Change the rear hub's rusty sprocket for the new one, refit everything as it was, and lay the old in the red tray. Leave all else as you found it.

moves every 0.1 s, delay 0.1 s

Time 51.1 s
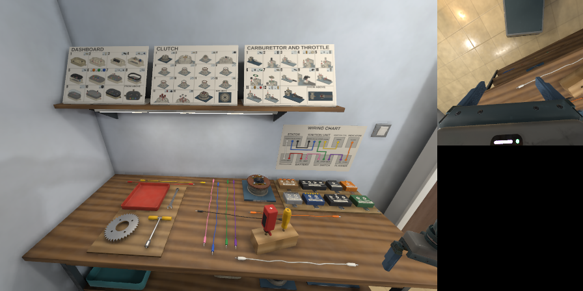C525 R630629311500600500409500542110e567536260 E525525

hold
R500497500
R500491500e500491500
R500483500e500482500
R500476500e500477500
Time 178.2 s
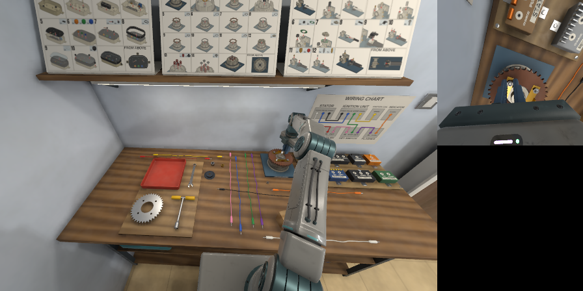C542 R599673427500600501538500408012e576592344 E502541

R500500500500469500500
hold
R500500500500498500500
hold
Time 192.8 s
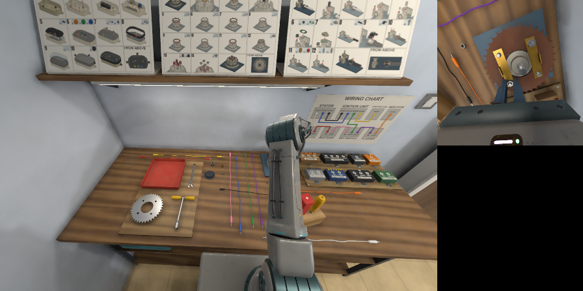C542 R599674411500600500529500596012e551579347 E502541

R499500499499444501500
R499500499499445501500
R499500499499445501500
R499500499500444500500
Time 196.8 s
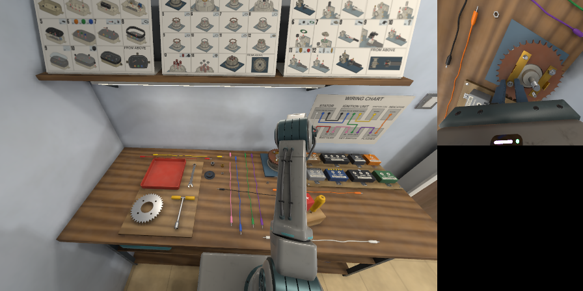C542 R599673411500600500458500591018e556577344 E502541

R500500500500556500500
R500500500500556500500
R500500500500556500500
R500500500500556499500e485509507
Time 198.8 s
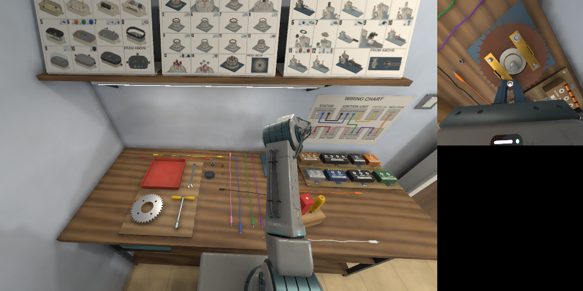C542 R599674411500600500548500588012e548581348 E502541

R499500499500444501500
R499500499500444501500
R499500499499445500500e510495495
R499500499499445500500
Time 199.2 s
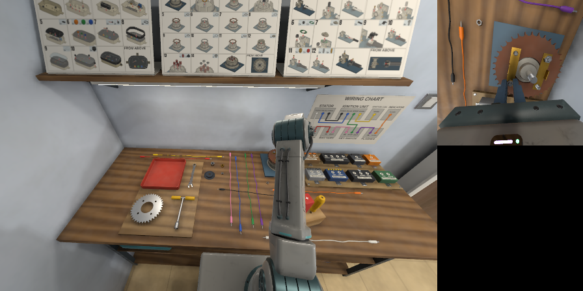C542 R599674411500600501468500595012e554578345 E502541

R499500499499444501500
R499500499499444501500
R499500499500444501500
R499500498500444501500
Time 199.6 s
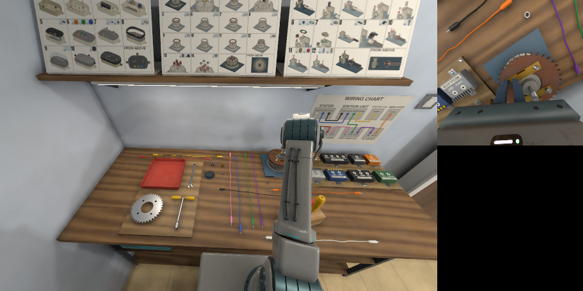C542 R599673411500600500409500541012e559576343 E502541

R499500498499444500500
R499500498499444500500
R499500498499445501500e512499495
R499500498499445501500
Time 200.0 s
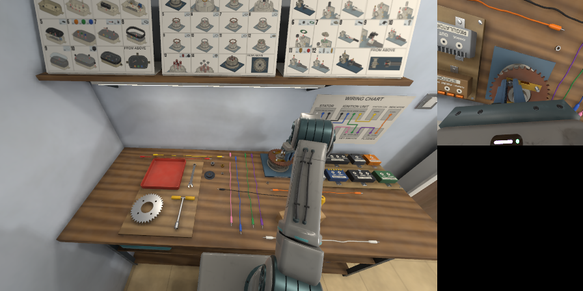C542 R599673411500600501408501460012e565574340 E502541

R500500498499444500500
R500500499499444500500
R500500499499444501500
R500500499500444501500
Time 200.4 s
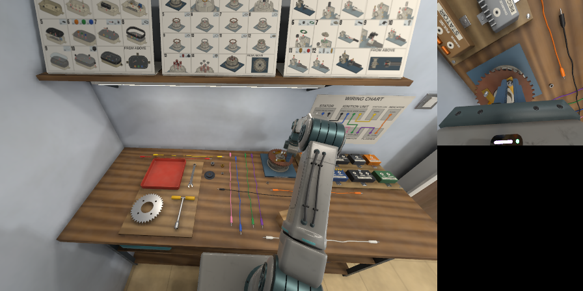C542 R599673411500600500467500406012e571574338 E502541

R500500499500444501500
R500500499500448500500
R500500499500468500500
R500500499500488500500
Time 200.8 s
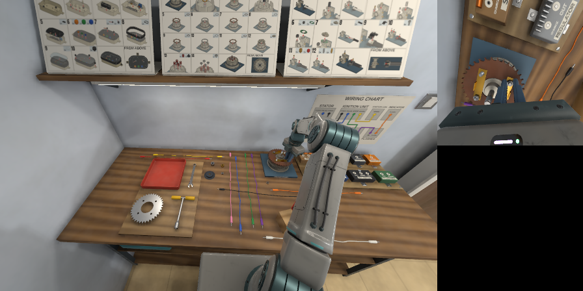C542 R599673411500600500542500409012e577574335 E502541

hold
hold
R500500500499503500510
R500500500499507500506
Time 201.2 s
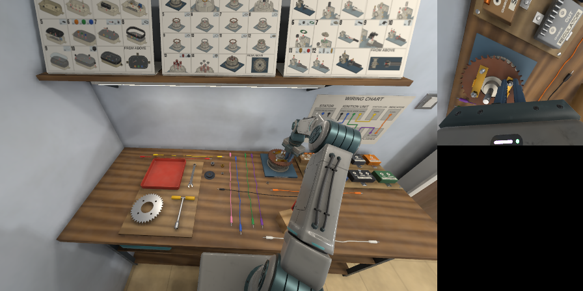C542 R599673411500600500546500411012e578574335 E502541

R500500500500516500500
R500500500501527500500
R499500500500540500500
R499500500500550500500
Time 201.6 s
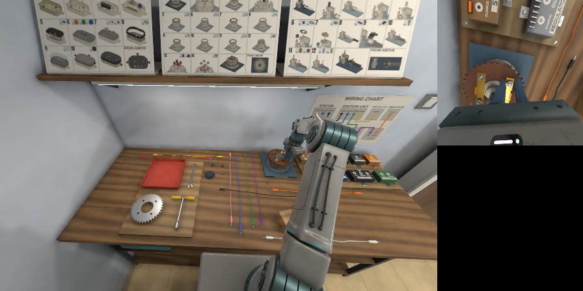C542 R599673411500600500517500401018e577574336 E502541

R500500500500555500500
R500499500500556500500
R500499500500556500500e482500507
R500500500500556499500
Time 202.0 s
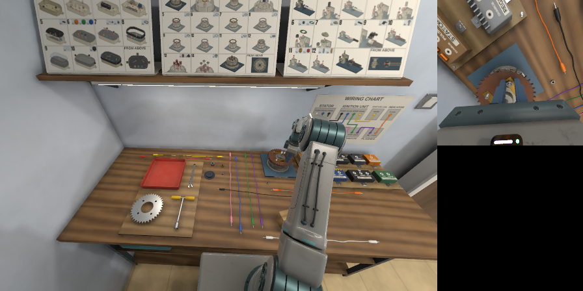C542 R599673411499600500440500420018e571574338 E502541

R500500500500556499500
R500500500500556500500
R500500500500556500500
R500500500500556500500
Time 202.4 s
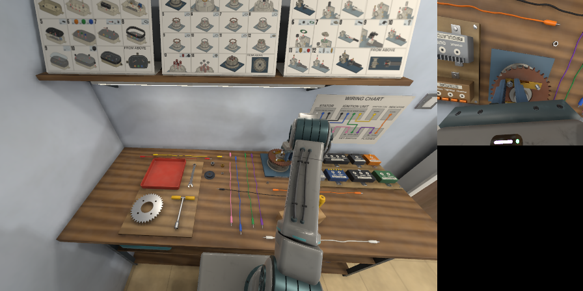C542 R599673411500600500401500490018e564574341 E502541

R500500500500556500500
R500500500500556500500
R500500500500555500500
R500500500500555500500
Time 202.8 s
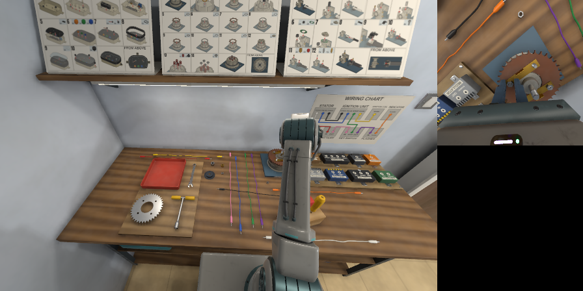C542 R599673411500600500419500559018e558576343 E502541

R500500500500556500500
R500500500500556500500
R500500500500556499500
R500500500500556499500
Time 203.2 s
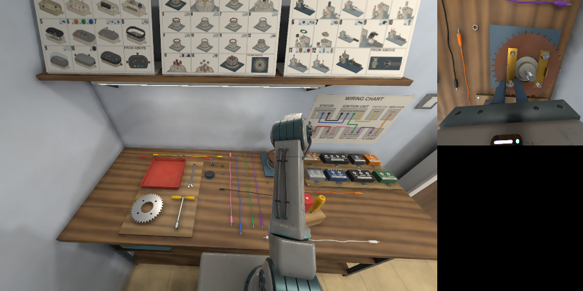C542 R599673411500600500498500600018e553578345 E502541

R500500500500556500500e486509507
R501500500500556500500
R500500500500555500500
R500500500500554500500
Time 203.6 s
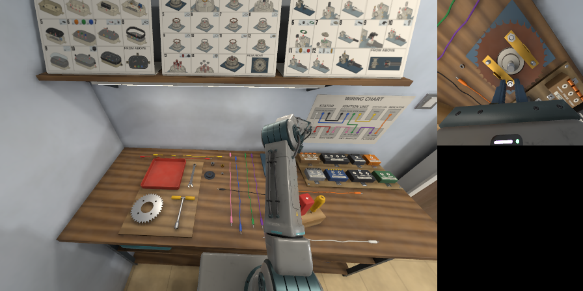C542 R599673411500600500573500569018e548582348 E502541

R500500499500547500500
R500500500500538499500
R500500500500529499500
R500500500500522500482
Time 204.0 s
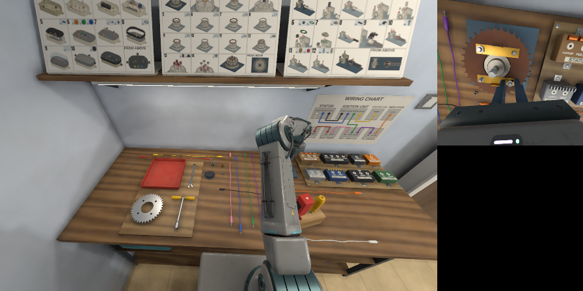C542 R599673411500600500599500511018e544584350 E502541

hold
R500500500500498500500
R500500500500484500500
R500500500500473500500
